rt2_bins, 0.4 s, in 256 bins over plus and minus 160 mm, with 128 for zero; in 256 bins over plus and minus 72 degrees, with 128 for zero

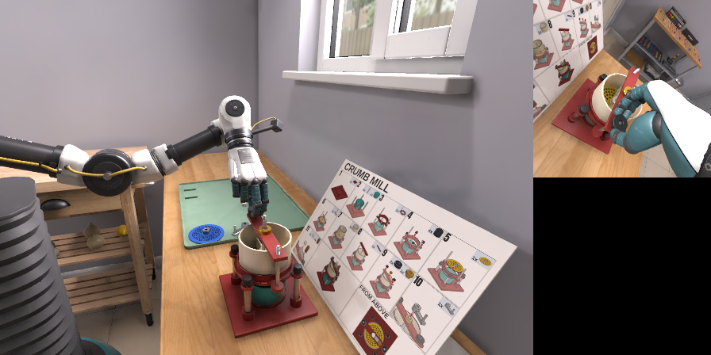R 568 -491 191, 0 0 -100, -31 -95 0, 20, tips 15 29 124, 24 64 125, 7 65 125, -10 43 56, -22 42 51. Base. Camera 229 -965 490, 58 73 -36, 79 -62 1

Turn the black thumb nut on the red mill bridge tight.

0 128 128 128 128 128 182 177 128 120 129 128 133 128 128 134 129 128 128 128 128 128 128 128 128 128
